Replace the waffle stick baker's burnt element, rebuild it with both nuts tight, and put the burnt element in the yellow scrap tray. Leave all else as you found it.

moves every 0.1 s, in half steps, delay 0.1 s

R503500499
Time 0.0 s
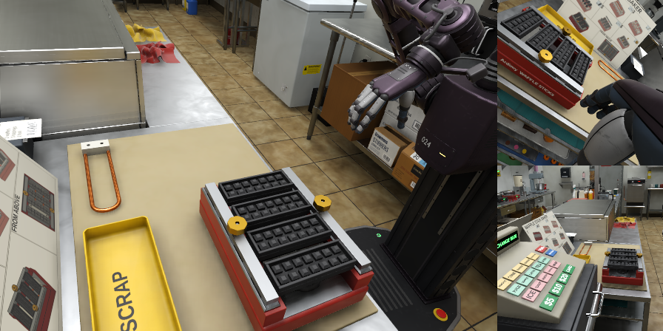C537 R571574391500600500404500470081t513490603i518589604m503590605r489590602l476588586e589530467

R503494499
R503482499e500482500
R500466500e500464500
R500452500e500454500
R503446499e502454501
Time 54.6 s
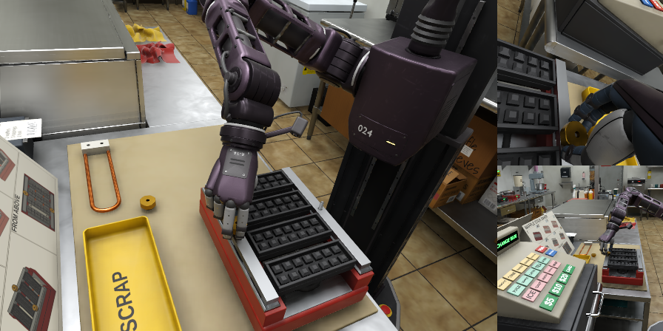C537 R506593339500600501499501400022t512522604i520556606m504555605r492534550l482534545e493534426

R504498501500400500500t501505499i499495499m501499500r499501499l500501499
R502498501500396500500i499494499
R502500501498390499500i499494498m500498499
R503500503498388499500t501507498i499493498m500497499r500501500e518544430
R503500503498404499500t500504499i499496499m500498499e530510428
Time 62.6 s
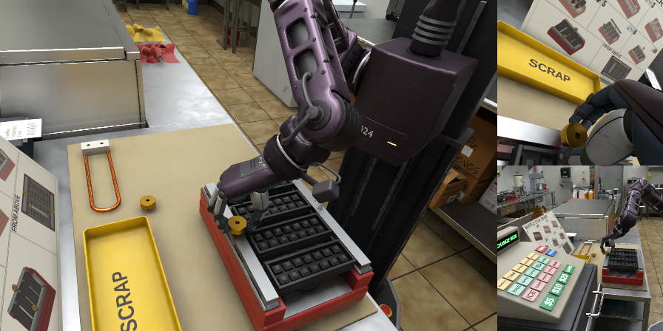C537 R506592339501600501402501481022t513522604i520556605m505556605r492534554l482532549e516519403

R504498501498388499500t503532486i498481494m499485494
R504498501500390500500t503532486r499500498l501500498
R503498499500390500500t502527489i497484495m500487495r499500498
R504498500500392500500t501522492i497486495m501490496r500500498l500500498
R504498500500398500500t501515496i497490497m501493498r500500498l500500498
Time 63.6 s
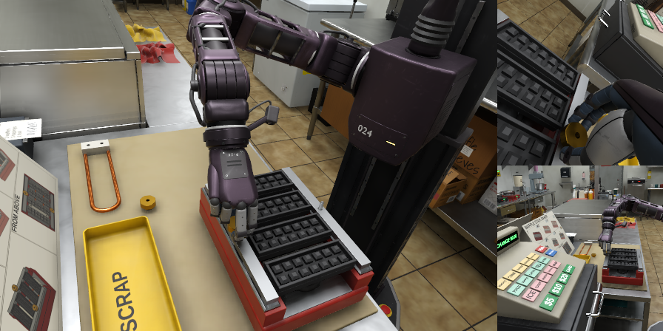C537 R506592339500600501543501410023t513520605i520556606m505557605r492535548l482533544e490546425

R504500501500386500500t501513497i499492498m500495499r500501500
R504500501500390500500i499493498m500495498e532516416
R504498501500418500500t500504499i500497499m500498499e536486435
R504498501499454502500t500499500i500501500m500501500r500499500l500499500e527470457
R504498501499480502500t500497500i500504500m500504500
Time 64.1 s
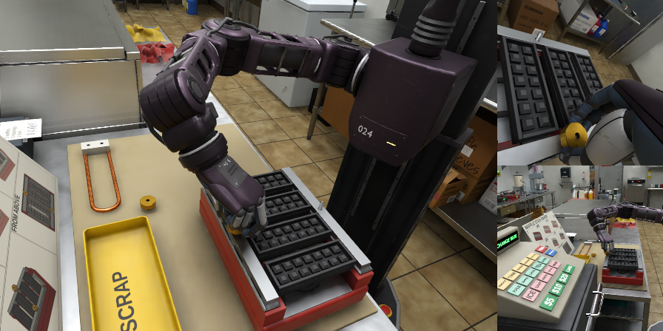C537 R506592339501600500594500465024t513519605i520556605m505556605r492535548l482534544e495550409

Rt500495500i500506500m500506500
R502500501t500493500i500509500m500509500r500500502l500500502
Rt500495500i500506500m500505500r500498503l500500503
Rt500498500r500499505
R502500501499520502500e492488516
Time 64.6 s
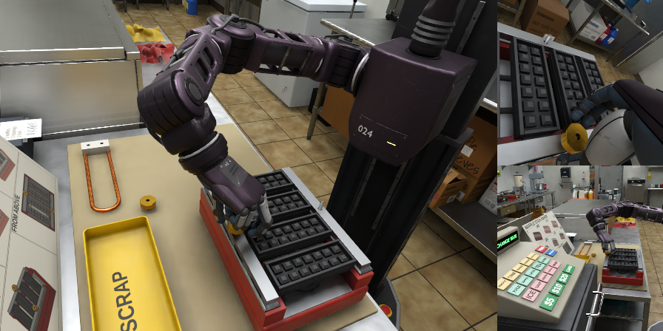C537 R506592339500600500595500468039t512513605i520565606m505565605r492533551l482533546e496549408

R501500498499560502500t500501500r500501503l500500501
R500498500499592502500r500500502l500500501e476458574
R502498501500606500500l500500501
R504498500498610499500r500500501l501500503e507418559
R505498498498610499500
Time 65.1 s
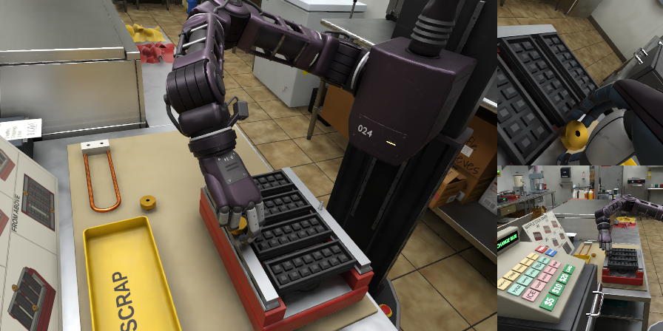C537 R506593339499600501549501413038t512514605i520565606m505565605r492533555l482533548e493537423

R504498500498602499500
R504498500498582499500e588382476
R502498501499568502500e588406466
R499498502501562503500e565442471
R502498501500566500500e546466475
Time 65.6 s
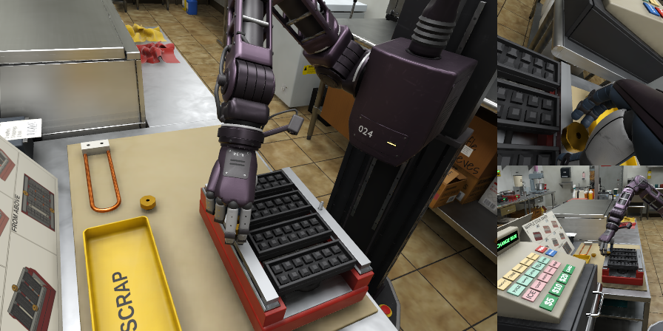C537 R506593339500600501481501402038t513514605i520565606m505565605r492533555l482533550e510513419

R500500500500574500500e539478472
R503498497500580500500e526494471
R503498497499592502500e509514467
R503498497499604502500e494534459
R501498498499610502500e488550448
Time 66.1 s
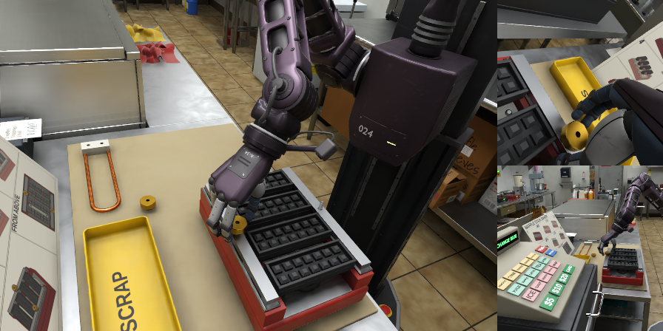C537 R506592339500600500420500440038t512514605i520565606m505565605r492533555l482533550e515514411

R503500499500610500500t500505500i500494500m500495500e503548437
R502502501501610498500e532532429
R504502500501604498500t500505500i500494500e560516429
R506500500502580501500t500505500i499494500m500495500e560508444
R504498500502544501500t500505500e543502467
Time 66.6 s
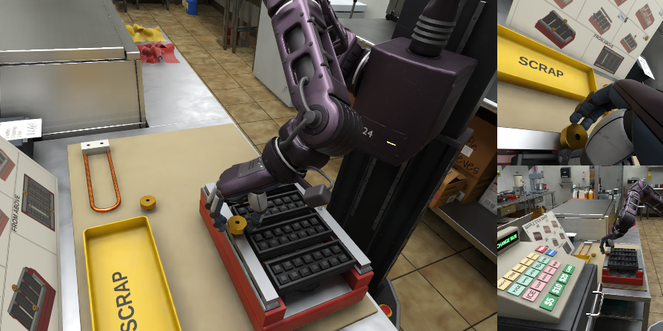C537 R506593339501600500403501524027t513519605i520558606m505559605r492533555l482533550e523521395

R502498501500482500500t500502500i500499500m500498500e496490509
R502500501500426500500t502517495i499491497m500493497r500500499l500500499
R503500503500394500500t504533486i498483494m500486494r500500498l500500498e437486570
R504500501500388500500t504536483i498482493m500484492r500500497e410514583
R501498503498388499500t501533485i498482494m500484494l500500498
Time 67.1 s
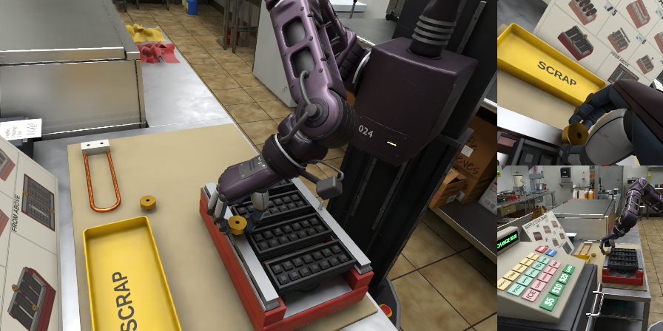C537 R506593339500600501402500479020t515523604i520555605m505557604r492533554l482533549e518518401

R499498502498388499500t500530487i497483494r500500498l501500498
R502498501500388500500t500527489i497486496m499487495r500500498
R502498501500390500500t499522492i497490497m499490496r500500498l500500498
R499498502499394497500t498516495i498493498m499493498r500500498l500500498e451542556
R499498502498400499500t497510497i499495498m500495498r500500498
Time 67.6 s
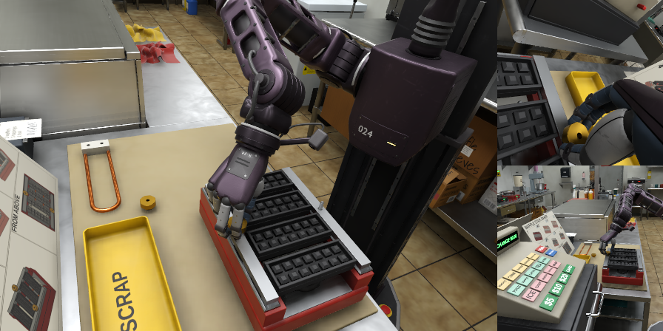C537 R507593339500600501469501405020t515523604i520555605m505557605r492533551l482533546e497528423

R500498500498400499500t496507498i499496499m500497499r499500498l500500498e449594527
R500498500500400500500t496505498i500497499m501497499r499501498e453616510
R496498500501396498500t497508498i499497499l500501499
R498498499500392500500t497512497i499494499m500494498
R500500500499388497500t498518494i498489497m499490496r500501500l500501499e510548440
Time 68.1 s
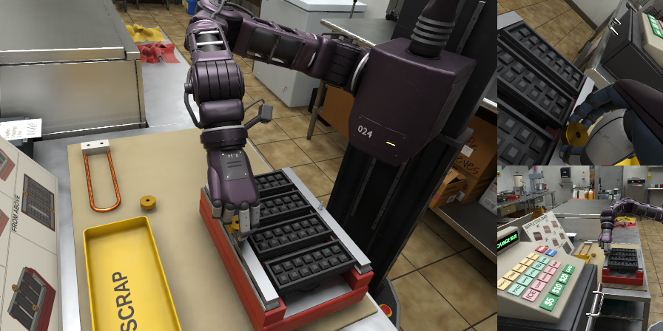C537 R506592339499600501553502416022t514522604i520556605m506557605r491534548l482534544e489550423

R500500500499388497500t499523492i498486496m499488495e528516423
R501500498499406497500t500512497i499493498m500494498e536494424
R501498498498440499500t501499500i500501500m501500500r500499500l500500501e530480445
R501498498500470500500t500497500i500503500m501503500e522476472
Rt500495500i500505500m500505500
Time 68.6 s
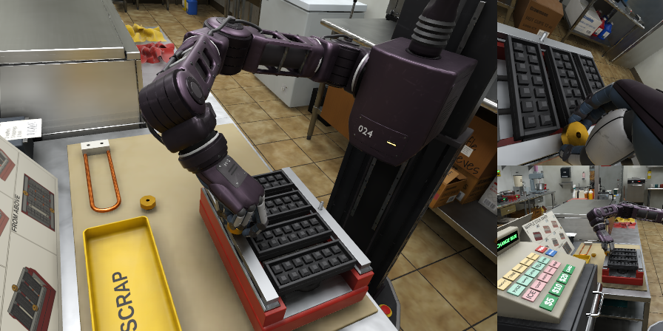C537 R506592339500600500594500466024t515521604i521558606m505559605r492534548l482535544e495549409

Rt499492500i500508500m500507500r500500501l500500501
Rt499493500m500505500r500500503l500500502
Rt499496500i499504500r500499503l501499504
R504498500500506500500r500501504
R504498500499542502500r500501503l500499502
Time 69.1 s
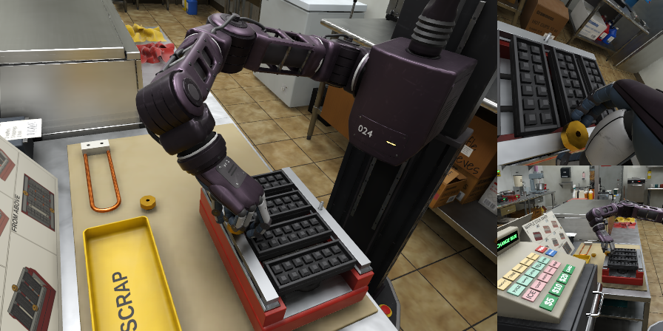C537 R506592339500600500594500466038t513514604i520565606m505565605r492533552l482534548e496548409

R504498500499582502500r500501503l500500501e474464572
R506496502498606499500l500500501
R506496502498610499500e499424568
R504498500498610499500r500500501
R505498498500606500500l500500501e561376509
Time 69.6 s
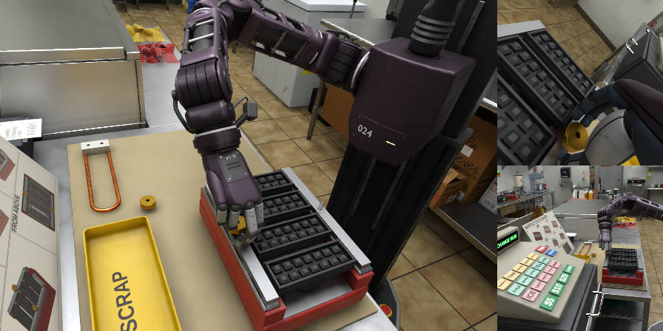C537 R506592339499600501539501408038t513514604i520565606m506565605r492534555l482533549e494534424

R507498498498592499500
R502498501499574502500e594394468
R501498503500562500500l501499500e569436471
R499498502500562500500e548464476
R500500500500572500500e540478475
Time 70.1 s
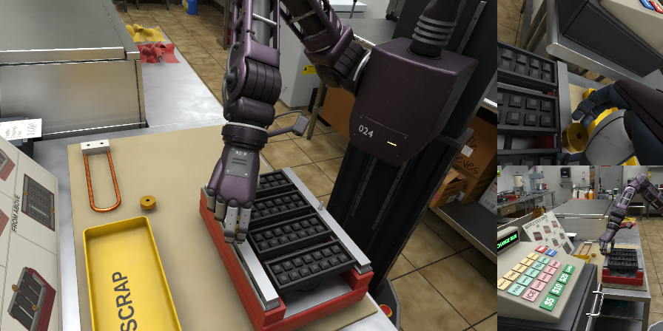C537 R507592339500600501479501402038t513514604i520565606m506565605r492534555l482533550e510513419

R501498498499580502500e528492472
R503498497499588502500e510510469
R503498497499598502500e496528460
R501500496500608500500e490546449
R503500499500610500500t500501500i500498499m500499500e505546438
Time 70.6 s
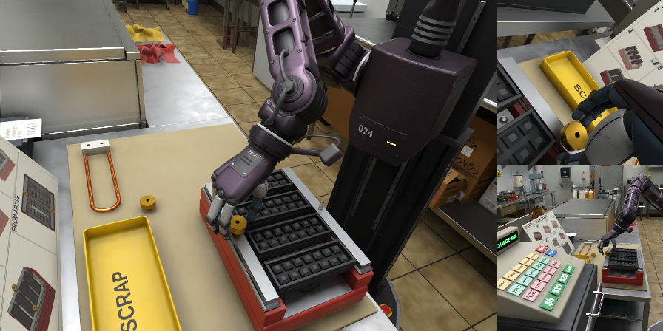C537 R506592339500600500413500451038t513514604i520565606m506565605r492534555l482533550e514515409

R503502499500612500500t500505500i500494499m500490500
R504500500500610500500i500495500m500493500e554520427
R506500500500592500500i500496500e563510436
R506500500502564501500t500504500i500496500m500497500e557502453
R504500501502506501500i500495500m499500500
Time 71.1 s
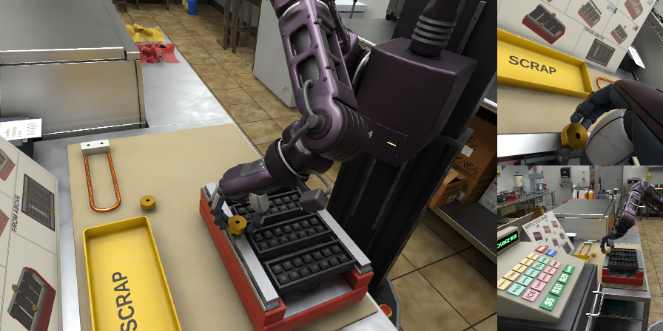C537 R506592339500600500404500527028t513518604i520559605m506558605r492534555l482533550e522520396

R502498501500444500500t500503500e472486534
R503498503501402498500t499500500i500501500m500499500
R503498503501388498500t501520494i499491497m500489496r500500499l500500499e413502580
R504498501500386500500t504536483i498482493m500481491r500500497l500500498e400526586
R503500499498388499500t506542476i497476490m499477488
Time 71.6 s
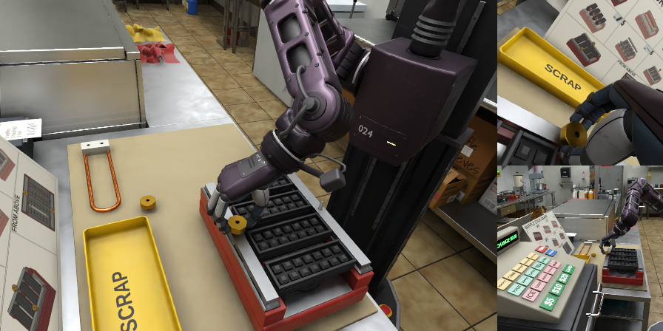C537 R506592339500600501405501468022t513523604i520558605m505557605r492534555l482533549e516518404

R503498499498390499500t505539478i497477491m499479489l501500498
R505498498498390499500t505538480i497478492m498479491r500500498l501500498e440534571
R505498498500392500500t505534483i497481493m497481492r500500498
R504498500500396500500t507528488i496485495m499485494r500500498l500500498
R501498498500402500500t506520493i496491497m504490496r500500498l500500498
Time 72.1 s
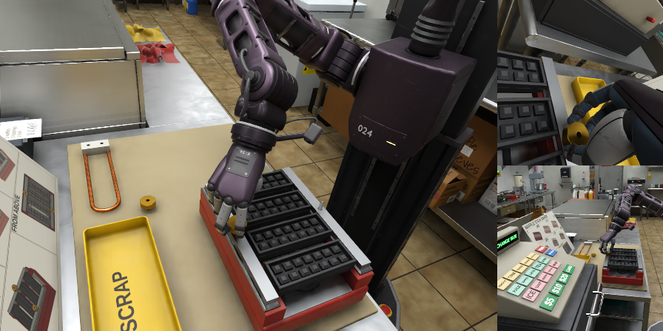C537 R506592339499600501480501402018t512524604i521555605m501555605r492534551l483533546e496530425

R503498499500402500500t504513497i497494499m504494498r500500498
R504498500500400500500t501509498i497495499m502496499r500500498l500501498
R504500500500396500500t500506498i498496499m502497499r500501498
R504500500500390500500t499505499i498497499m501498499
R504500500500386500500m501498499l500501500e517550427
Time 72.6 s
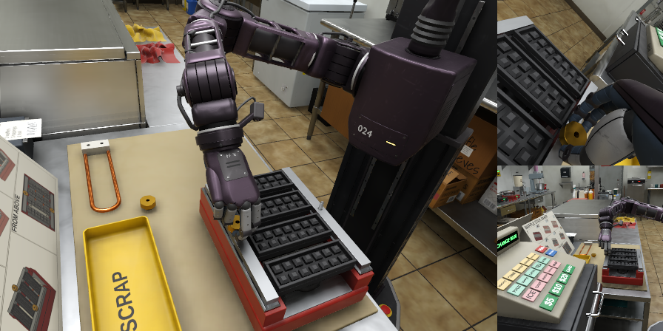C537 R506592339499600500563501422023t514521604i520557605m504556605r492534548l482534544e490549421

R506500502501392498500i499496499e534512417
R506500502500420500500t500502500i500498500m500499500e536482435
R504500501500456500500t501499500i501501500m500501500l500499500e530464460
R503498503499482502500t501498499i501504500m499504500
Rt501496499i501506500m500505500
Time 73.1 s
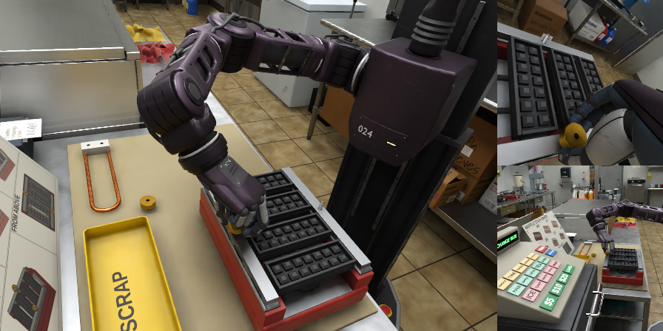C537 R506592339501600499595499468026t513519605i520558605m505557605r492535548l482534544e496548409

R502500501t500494500i500507500m500508500r500499502l500500501
Rm501506500r500499505l500500504
Rt499497500i499502500
R503500499502522501500t499500500
R500500500502564501500r500500502
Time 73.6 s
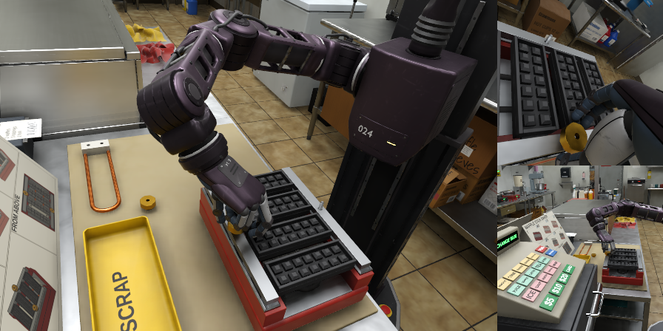C537 R506592339500600499595500469039t513513604i520565605m505565605r492534552l482533547e497547408

R499500502502598501500l501499502
R501498503500610500500r500500502
R504498500498610499500l500500501
R506498496497610501500l500500501e538392530
R505498498497600501500
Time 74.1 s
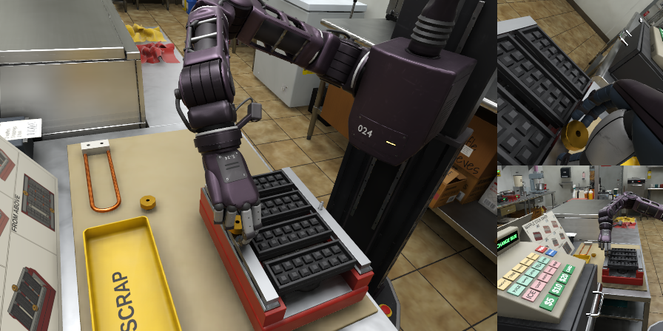C537 R506593339500600501530501405038t513514604i520565605m505565605r492534555l482533549e495532424

R504496500499580502500l500500501
R502496501500564500500e582412470
R499498502500560500500e564442473
R501500503500566500500e548464476
R502500501500574500500e538480474
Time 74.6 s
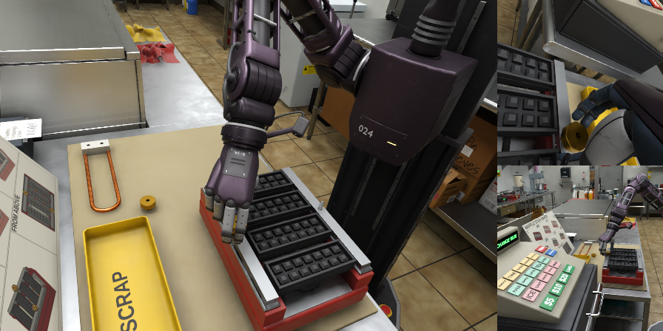C537 R506593339501600501470501405038t513514604i520565605m505565605r492534555l482533550e512512417

R503498497499580502500e525494473
R501498496499590502500e509514467
R501498496499602502500e495532457
R501498496500608500500e492546448
R503500499500612500500t500505500i500495500m500495500
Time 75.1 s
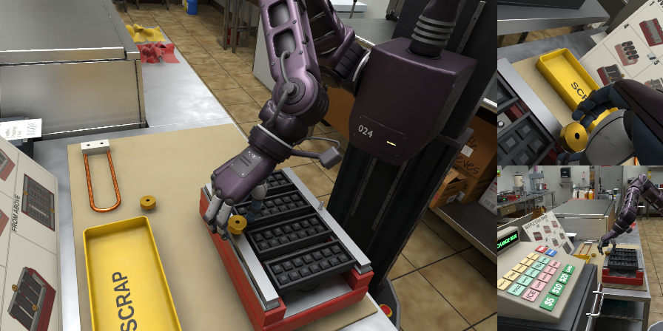C537 R506592339500600500410500456038t513514604i520565605m505565605r492534555l482533550e514516408

R504502501500612500500
R506500500500608500500t500505500i500495500m500495500e553522428
R506500500500584500500t500499500i500495500m500495500e555514442
R504500500503550499500i500495500m500495500e546502464
R502500501502488501500t501513497i499494498m500494498l500500499e503492503
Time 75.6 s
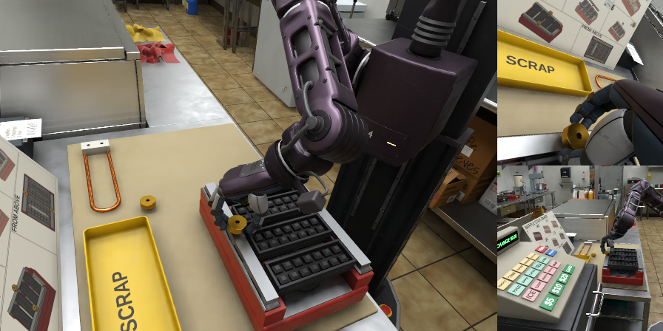C537 R506592339500600499404500529028t513518605i520558605m505559605r492534555l482533550e523521395

R502498501500430500500t503533488i498486495m499486494r499500498l500500498
R503498503499396497500t507547473i497477490m499477488l501500498e430488571
R503498503500386500500t505542475i498479491m499479489r500500497l501500498e407512584
R501498503500386500500t503541476i498478491m500478489l501501498e401530588
R502496501498386499500t500537480i497480492m500480490r500500498
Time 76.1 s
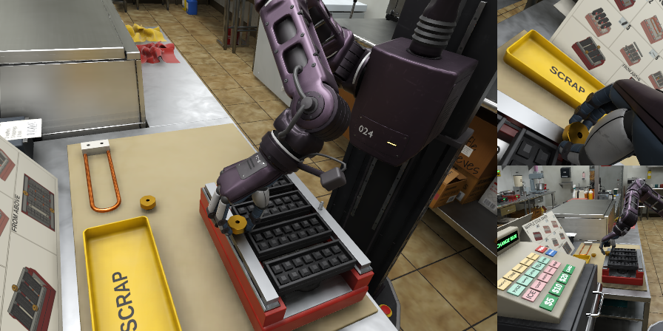C537 R506593339500600501411501455018t516524604i524553604m508556605r492534552l483533547e509521409

R503498499498386499500t500533484i494486495m497483493r500500498l500500498
R502498501498386499500t500526489i493492497m497487495r500500498l500500498e440536573
R499498502500392500500t501518494i498495499m495491497r500500498
R497498501500396500500t501512497i498497500m497493498r500500498l500500498
R497498501498400499500t500508498i499498499m499495498r500501498l500501498
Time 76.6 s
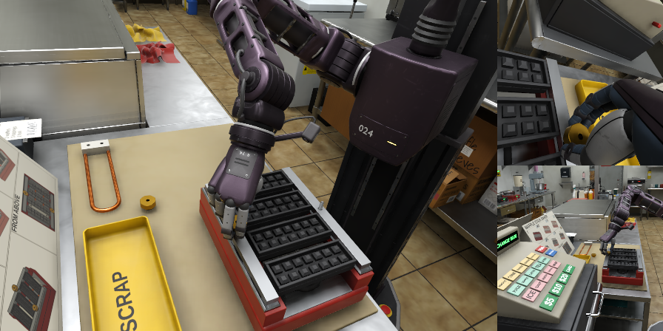C537 R507592339500600502484501401020t515523604i520554605m505557605r492533549l482533545e495531425

R498498499498400499500t498505499i499498500m500496499
R496500499498400499500t496504499i500499499m501497499
R498500499501396498500t496508498i500497499m500495498r499501500l500501501
R498500499501388498500t496514496i499494498m500493498
R498500499499384497500t497520493i498490497m500490496r500501500l500501500e523540423
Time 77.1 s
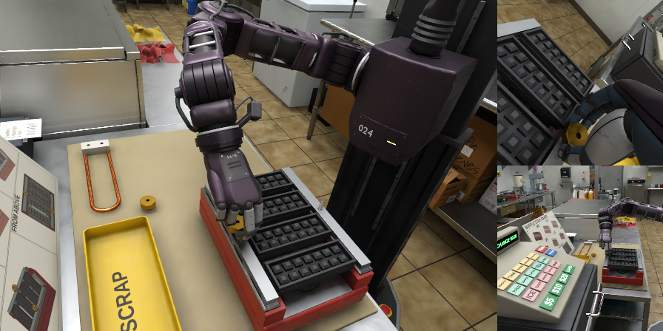C537 R506592339499600501559502419022t515522604i520556605m505557605r492535548l482535544e490547423

R501500498499398497500t498513497i499494499m500493498l500500499e537502420
R501500496498430499500t500501500i500499500m500499500r501500500e539470438
R501498496500464500500t500497500i500502500m500502500r500499500l500499500e531462465
R501498498500486500500t500496500i500505500m500504500
Rt498492500i500508500m500508500r500499501l500500501
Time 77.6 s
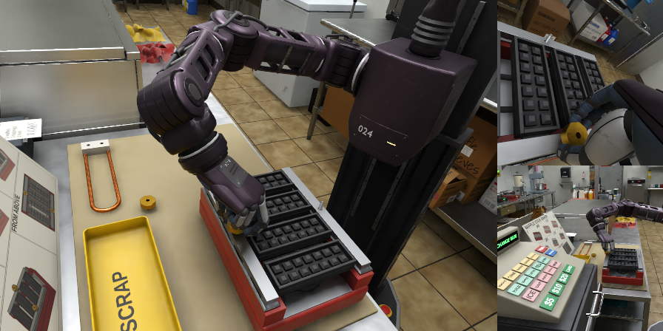C537 R506592339500600500595500470026t516520604i520558605m505559605r492535548l482534543e497547407

Rt497492500i500507500r500500502l500500501
Rt498495500m500504500r500499505l501499504
R504498500499502502500t498499500l500499503
R504498500499534502500e487482529
R504498501500576500500r500500502l500500501
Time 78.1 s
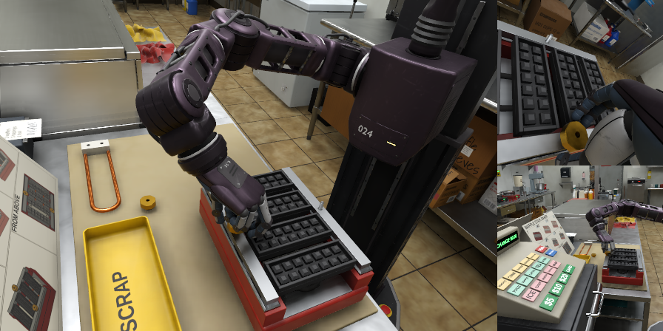C537 R506592339499600500593501463039t513514604i520565605m505565605r492533553l482533547e496545409

R503496503500604500500r500501502l501499503
R503496503500612500500
R504496500498612499500l500500501
R507498498498612499500r500500501l500500501
R507498498498596499500e579378490
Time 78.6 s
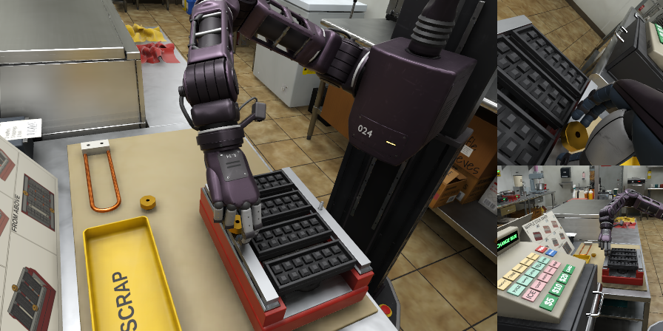C537 R506592339500600501526501403038t513514605i520565605m505565605r492534555l482533549e497528423

R504498500499574502500
R499498502499560502500e570432474
R499498502500556500500e543466482
R499498502500562500500e532480483
R501498498500572500500e533482474
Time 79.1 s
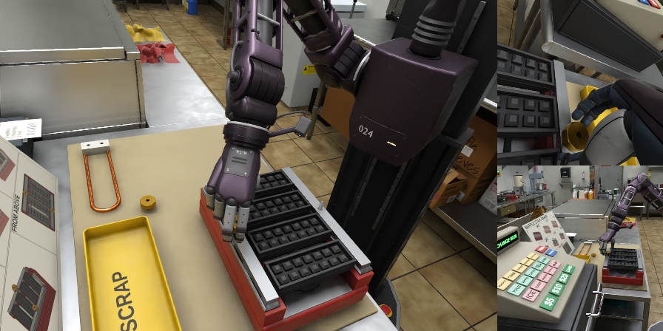C537 R506592339501600501475501403038t513514605i520565605m505565605r492534556l482533550e511513419

R503498497499580502500e522496470
R503498497499592502500e507514464
R503500497499606502500e496536455
R501500496500612500500e494548444
R503500499500612500500t500505500i500494500m500495500
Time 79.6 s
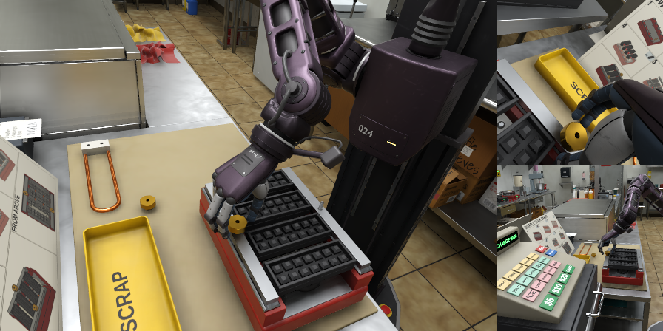C537 R506592339500600500414500449038t513514605i520565605m505565605r492534556l482533550e515513411

R502500501500610500500i500490500
R506500500500606500500t500505500i500495500m500495500e555520429
R506502500501582498500t500504500i500495500m500495500e556512444
R504500500502544501500t500504500m500495500
R502498501502480501500t500504500i499500500
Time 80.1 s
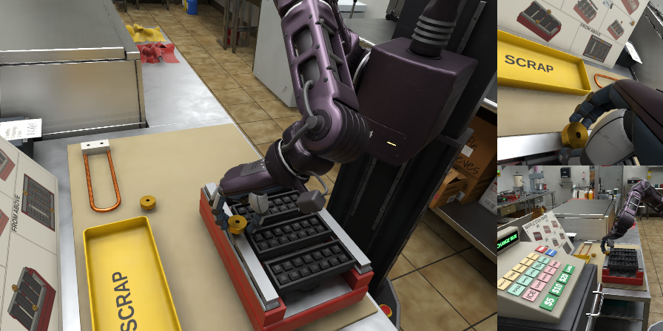C537 R506592339501600500405501530026t513520605i520558605m505559605r492534556l482533550e524520395

R501498503500424500500t501519494i498491497m499491496r500500499l500500499e460482547
R503498503501394498500t504536483i497481493m499483491r500500497l501500498e429488573
R504500501501388498500t504540479i498479492m499480490e409514581
R502498501498388499500t503536482i498480493m500483492l501500498e405528585
R501498503498388499500t501533484m500482492r500500498l500500498
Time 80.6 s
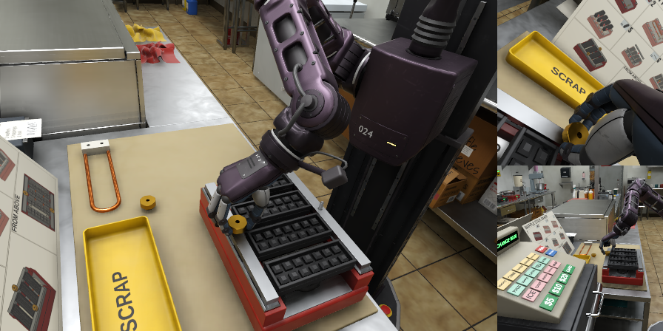C537 R507592339501600501412501453019t515524604i521555605m504557605r492534553l483533548e509521410

R501498503498388499500t500529488i497485495m500485494r500500498l500500498
R501498503500386500500t499523491i497488496m500488495r500500498l500500498e440538571
R501498503498392499500t498516495i498492498m500491497r500500498l500500498
R500498500498396499500t497510497i499494499m500494498r500500498
R500498500498400499500t497507498i499496499m500495499r500500498l500501498
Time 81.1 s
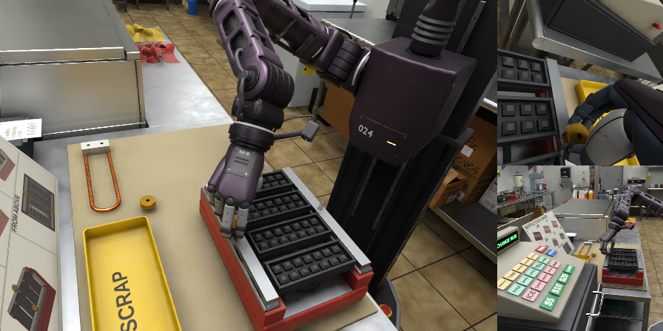C537 R507592339500600501486501401021t514523604i520555605m505557605r492534550l482533545e495531425

R500498500498402499500t497505498i499497499m500496499r500500498
R498498499500398500500t497507498m500495499r499501499
R498498499500394500500t498511497i499495499m500494498r499501499l500501499
R500498500499388497500t498518495i499492498m500491497
R501500498499388497500t499524491i498488496m500488495r500501499e524536421
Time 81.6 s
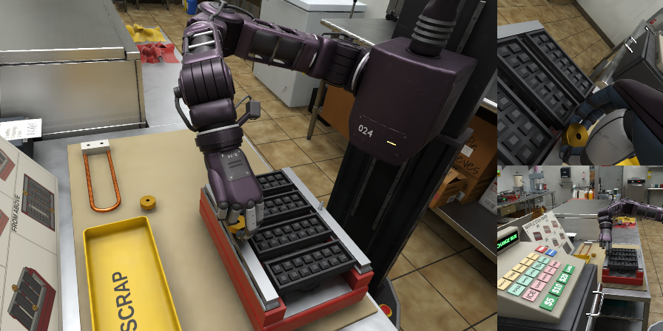C537 R506592339499600501568501427022t514522604i520555605m505557605r491535548l482534543e490550420

R501500498499400497500t499513496i499493498m500493497e537500416
R503498497500432500500t500501500i500499500m500499500r500500501e537472437
R501498496500466500500t500497500i500503500m500502500r500499501e528464466
R501498498500488500500t500496500i500505500m500505500
Rt498493500i500509500m500508500r500500501l500500501
